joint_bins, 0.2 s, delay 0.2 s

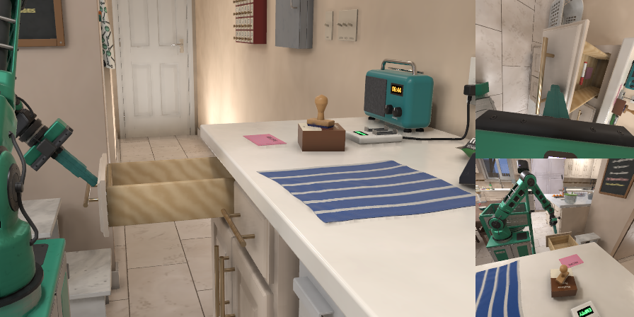R joints -86 39 25 113 69 25 161, 403 467 85, 70 0 -71, 71 0 70, 0. Camera 479 -860 462, 22 94 -24, 97 -23 -1

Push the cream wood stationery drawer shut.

141 127 122 128 119 118 117 0
